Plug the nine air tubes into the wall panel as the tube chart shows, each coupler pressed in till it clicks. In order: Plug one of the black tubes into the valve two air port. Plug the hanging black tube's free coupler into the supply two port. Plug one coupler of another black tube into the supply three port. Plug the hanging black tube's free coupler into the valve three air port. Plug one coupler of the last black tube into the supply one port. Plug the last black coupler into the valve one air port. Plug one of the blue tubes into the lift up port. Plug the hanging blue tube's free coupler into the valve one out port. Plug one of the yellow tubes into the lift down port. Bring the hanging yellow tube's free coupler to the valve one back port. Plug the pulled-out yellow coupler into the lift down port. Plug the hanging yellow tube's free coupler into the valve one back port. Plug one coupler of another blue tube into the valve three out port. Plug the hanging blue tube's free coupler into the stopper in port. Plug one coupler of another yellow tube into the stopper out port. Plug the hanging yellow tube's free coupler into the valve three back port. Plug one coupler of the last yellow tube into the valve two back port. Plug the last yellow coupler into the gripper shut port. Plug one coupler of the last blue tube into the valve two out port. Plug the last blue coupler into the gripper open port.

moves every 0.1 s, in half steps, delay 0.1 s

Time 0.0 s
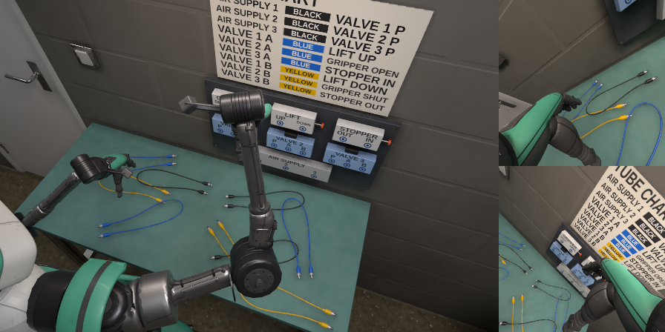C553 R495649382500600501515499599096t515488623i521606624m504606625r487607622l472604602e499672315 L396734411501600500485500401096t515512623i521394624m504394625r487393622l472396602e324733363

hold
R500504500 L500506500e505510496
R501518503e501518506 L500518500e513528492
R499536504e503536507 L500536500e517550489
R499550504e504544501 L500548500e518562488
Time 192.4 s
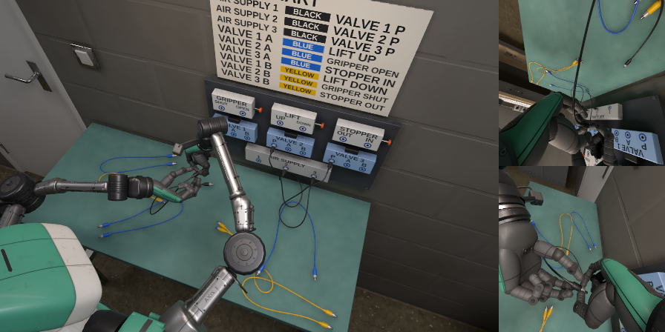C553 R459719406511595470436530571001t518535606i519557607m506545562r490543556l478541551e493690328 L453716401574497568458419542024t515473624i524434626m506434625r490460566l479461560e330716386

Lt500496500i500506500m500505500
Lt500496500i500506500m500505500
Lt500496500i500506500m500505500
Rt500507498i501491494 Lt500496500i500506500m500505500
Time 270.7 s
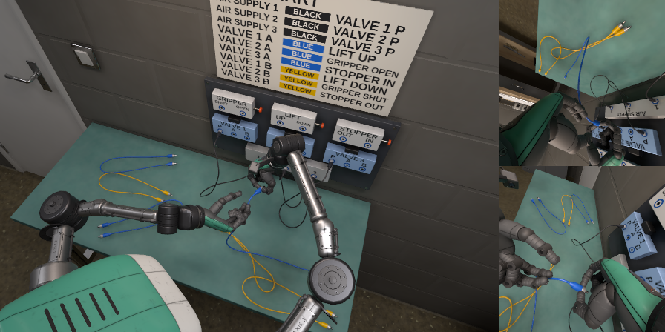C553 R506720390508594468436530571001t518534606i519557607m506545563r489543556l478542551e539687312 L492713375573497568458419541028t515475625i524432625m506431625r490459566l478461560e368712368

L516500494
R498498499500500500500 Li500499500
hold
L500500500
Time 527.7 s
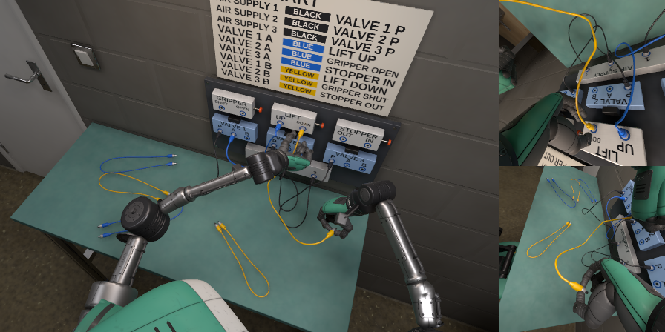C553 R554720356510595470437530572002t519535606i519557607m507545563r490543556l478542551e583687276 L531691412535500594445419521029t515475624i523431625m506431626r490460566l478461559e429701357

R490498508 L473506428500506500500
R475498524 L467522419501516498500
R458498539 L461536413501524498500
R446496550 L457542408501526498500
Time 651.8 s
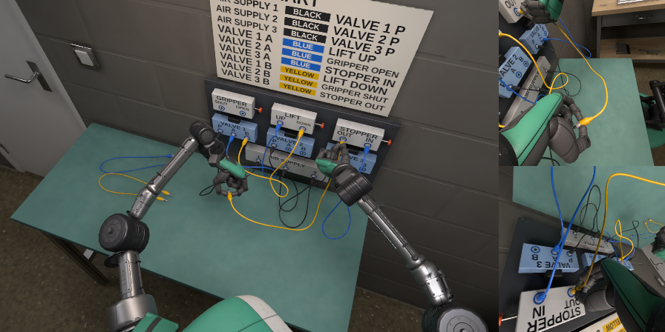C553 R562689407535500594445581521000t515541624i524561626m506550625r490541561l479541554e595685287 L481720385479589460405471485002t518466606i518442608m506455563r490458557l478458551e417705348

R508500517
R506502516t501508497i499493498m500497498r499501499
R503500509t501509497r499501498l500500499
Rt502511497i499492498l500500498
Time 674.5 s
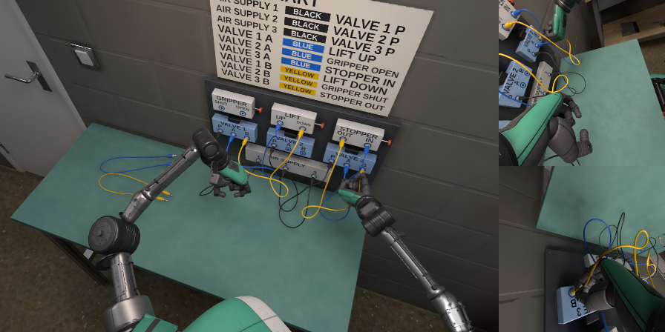C553 R581717401534500594445581520000t514541624i524557626m506549624r490541561l479540555e608698275 L481720384473595485406471486013t517473607i517434608m506456574r490460566l478461560e412703346

R506500506
R504500501
R501500498
R501500496
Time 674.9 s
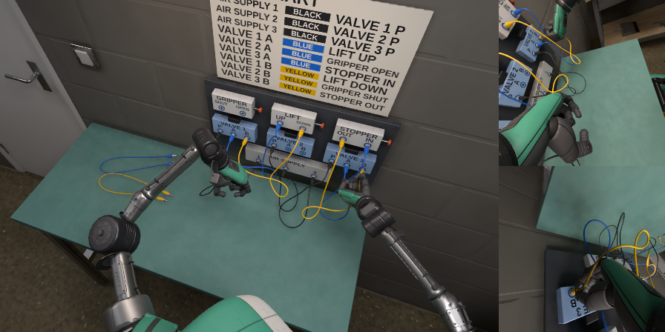C553 R581717400534500594445581520000t514541624i524557626m506549624r490541561l479540555e608698275 L481720385472595485406470486013t517473607i517434608m506456574r490460566l478461560e412703346

Rm500497499
Rt502508497i499495498r500501498l500500499
Rt501505498i499497499m500498499l500500498
hold
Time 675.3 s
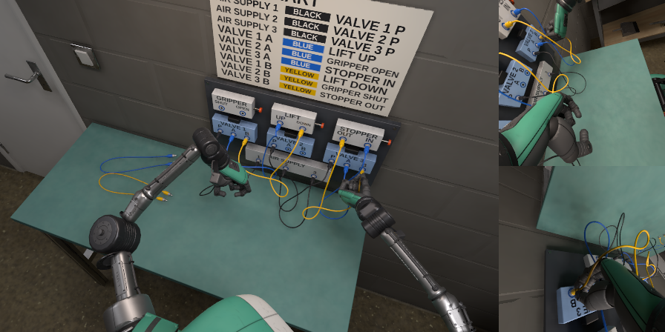C553 R581717400534500594445581520000t515541624i524556625m506549625r490542560l478540554e608698274 L481720385472595485406470486013t517473607i517434608m506456574r490460566l478461560e412703346

Ri499497499
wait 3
Rt501503499i500498499m501500500l500500501
Rt501496500i500504500m501508501r500500502l500500502
Rt500487501i501510500m500511500r500501504l501498503
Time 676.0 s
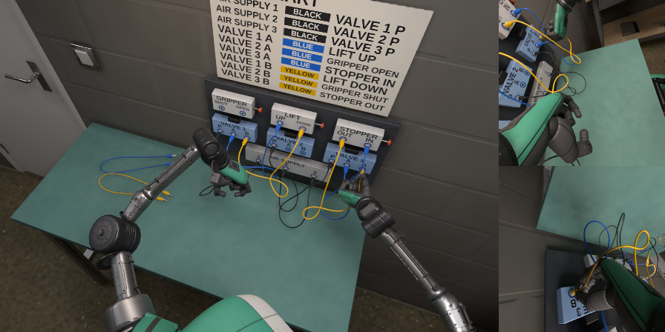C553 R581718400535500594445581520000t515541624i524556625m506549625r490542559l478540553e608698274 L481720385472595485406470486013t517473607i517434608m506456574r490460566l478461560e412702346

Rt500485501i501511500m500516501r500498506l501499505
Ri500508500m500515500r500498504
Rm500509500r500499503
Rr500500502l500500501
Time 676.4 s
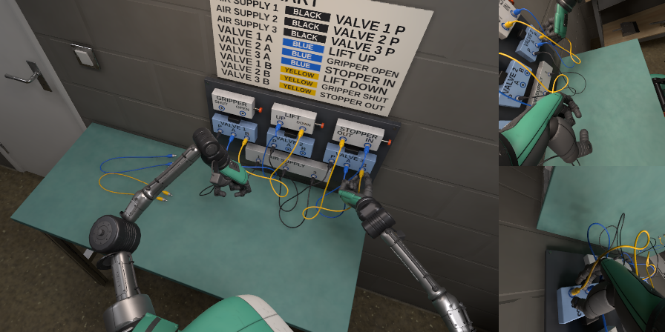C553 R582718400535500594445581520024t515527625i525567625m506565625r490540565l479539558e608698274 L482720385472595485406470486013t517473607i517434608m506456574r490460566l478461560e412703346

hold
hold
hold
R499498497
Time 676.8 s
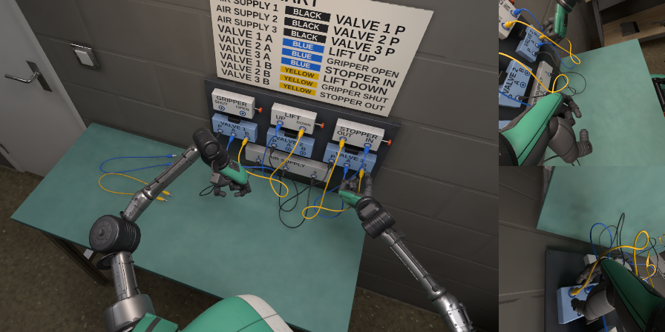C553 R582718400535500594445581520028t515525625i524568625m506569625r490540566l479539559e608698274 L482720385472595485406470486013t517473607i517434608m506456574r490460566l478461560e412703346

R498498496
R495498485r499500500
R490500472e509492479
R483500453
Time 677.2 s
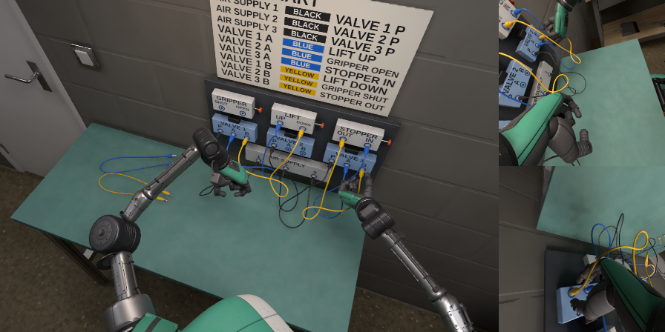C553 R581717398535500594445581520028t515525625i524568625m506569625r490540567l479539559e609698273 L482720385472595485406470486013t517473607i517434608m506456574r490460566l478461560e412703346

R478498438
R475498429r501500500
R473494425
R472492422
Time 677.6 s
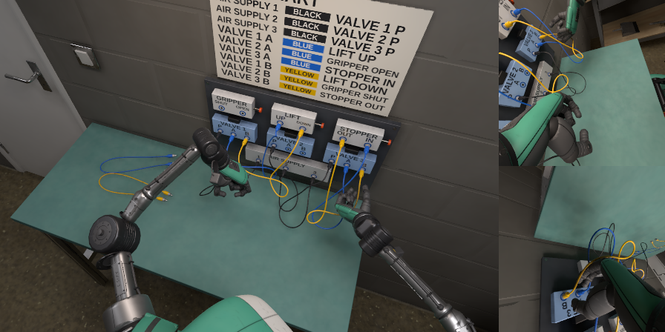C553 R577717386534500594445581520029t515525625i524568625m506569625r490540566l479539559e612697265 L482720385472595485406470486013t517473607i517434608m506456574r490460566l478461560e412702345

R470490418
R472490422
R475490431
R483494453
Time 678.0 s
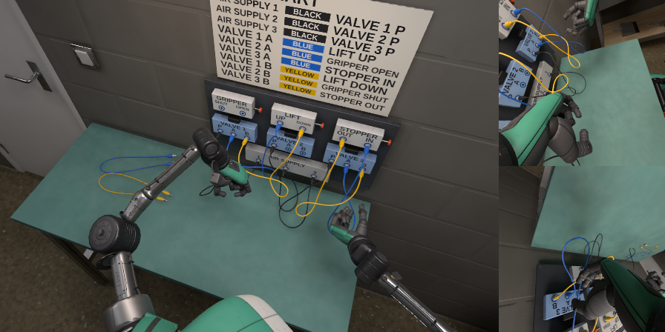C553 R570716369534500594445581521029t515525625i524568625m506569625r490540567l479539559e615699254 L482720385472595485406470486013t517473607i517434608m506456574r490460566l478461560e412702345

R491498480
R498498496
hold
hold
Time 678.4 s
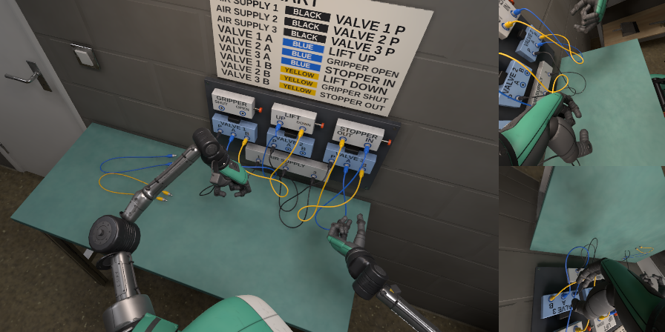C553 R568715363534500594445581521029t515525625i524568625m506569625r490540567l479539559e616699251 L482720385472595485406470486013t517473607i517434608m506456574r490460566l478461560e412702345

hold
hold
hold
hold
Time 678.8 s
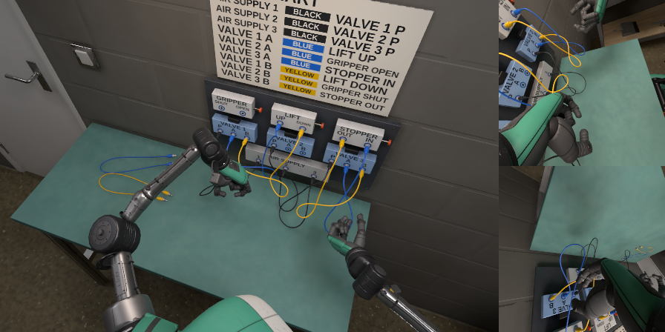C553 R568715363535500594445581521029t515525625i524568625m506569625r490540567l479539559e616699251 L482720385472595485406470486013t517473607i517434608m506456574r490460566l478461560e412702345

hold
hold
hold
hold
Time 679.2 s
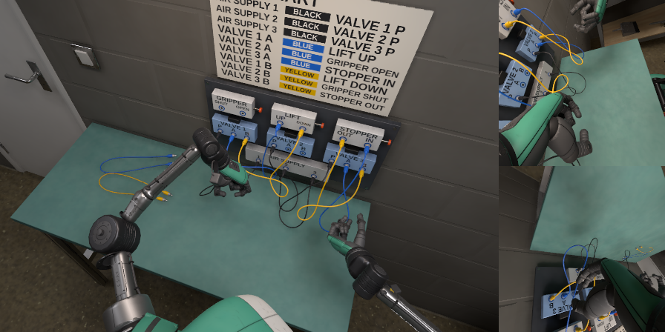C553 R568715363535500594445581521029t515525625i524568625m506569625r490540567l479539559e616699251 L482720385472595485406470486013t517473607i517434608m506456574r490460566l478461560e412702345

hold
hold
hold
hold
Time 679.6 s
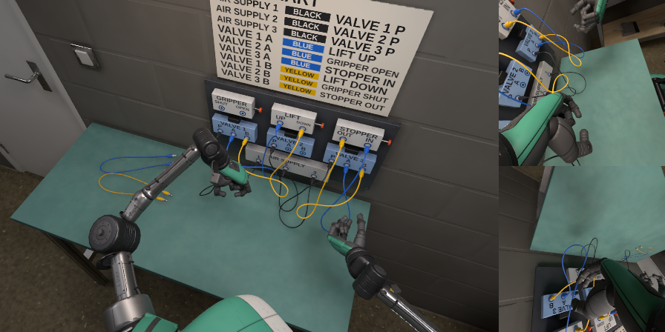C553 R568715363535500594445581521029t515525625i524568625m506569625r490540567l479539559e616699251 L482720385472595485406470486013t517473607i517434608m506456574r490460566l478461560e412702345

hold
hold
hold
hold
R497498498499508509500 L505496496509508501500
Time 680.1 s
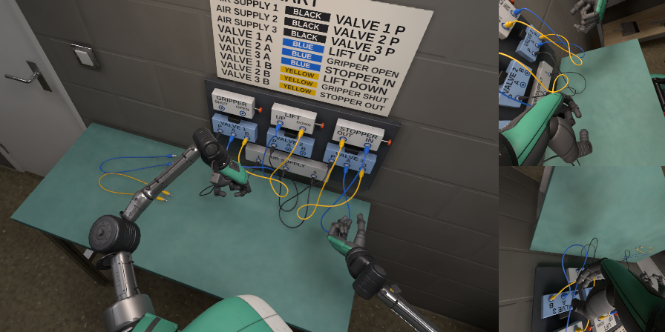C553 R568715363535500594445581521029t515525625i524568625m506569625r490540567l479539559e616699251 L482720385472595485406470486013t517473607i517434608m506456574r490460566l478461560e412702345

R496498495501516517500 L507494493516516501500
R495498492500522522500 L511492490522522500500
R495498490500526526500e497492515 L512494489524524499500
R494498491500528529500e495488518 L513494487526526500500e491498496
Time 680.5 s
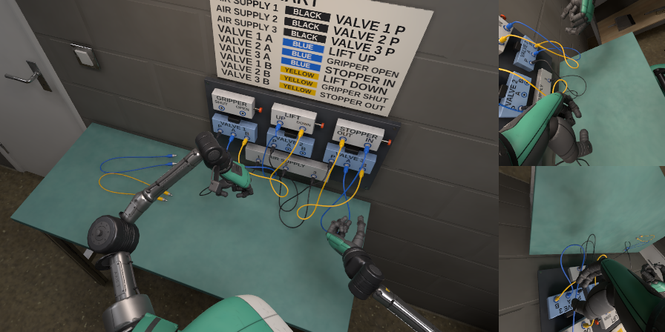C553 R568715362543504590439575526029t515525625i524568625m506569625r490540567l479539559e615699253 L483720384471596498405471492013t517473607i517434608m506456574r490460566l478461560e411702345

R495498492499528528500 L512494489525526502500
R495494492500526526500 L512488489526528500500
R495500490500526526500 L512496486524528499500
R495496492501526527500 L513494487524526499500
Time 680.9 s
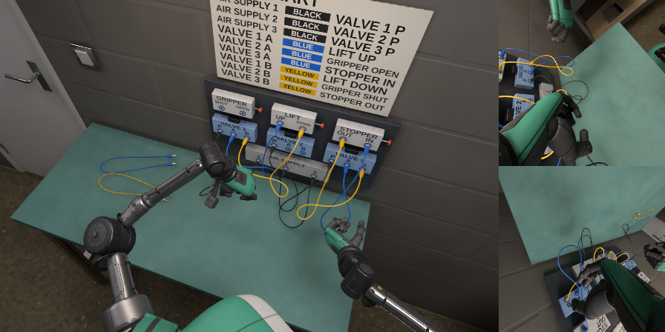C553 R567715360560516578431559541029t515525625i524568625m506569625r490540566l479539559e614697257 L486718383474593525405471508013t517473607i517434608m506456574r490460566l478461560e409702344

R495498492500528529500 L512494489526526500500
R497498493500528529500 L512494489526526500500
R497496493500526526500 L511494490526526500500
R497496493500526526500 L511494490524528499500
